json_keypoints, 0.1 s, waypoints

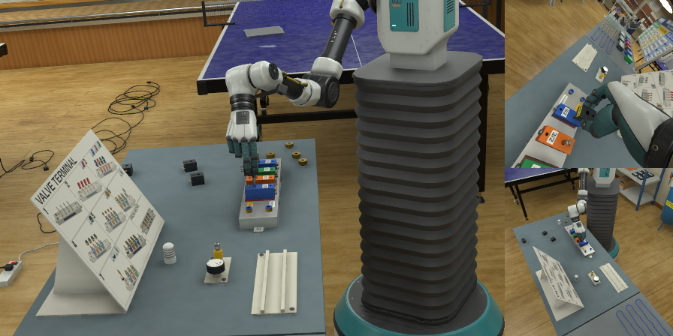R 616 -191 128, 1 0 -100, 86 51 1, 22, tips 13 28 124, 23 64 126, 7 65 126, -10 43 56, -22 42 51. Base. Camera 2030 822 795, -76 -54 -36, -55 83 -9
{"arm": {"points": [614.6, -190.7, 247.7, 598.0, -201.4, 127.5, 633.8, -180.2, 127.8], "thumb": [13.3, 27.8, 123.9], "index": [23.3, 63.8, 125.7], "middle": [7.1, 65.2, 125.5], "ring": [-10.3, 43.0, 56.2], "little": [-21.9, 41.6, 50.8]}, "base": [0.0, 0.0, 0.000]}

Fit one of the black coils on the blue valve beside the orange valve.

{"arm": {"points": [615.4, -190.7, 246.9, 604.5, -197.0, 126.9, 627.8, -183.3, 127.0], "thumb": [18.0, 62.5, 109.3], "index": [21.3, 45.0, 118.6], "middle": [5.5, 49.2, 118.2], "ring": [-10.7, 42.5, 55.8], "little": [-21.1, 40.8, 52.6]}, "base": [-0.2, -0.1, 0.001]}
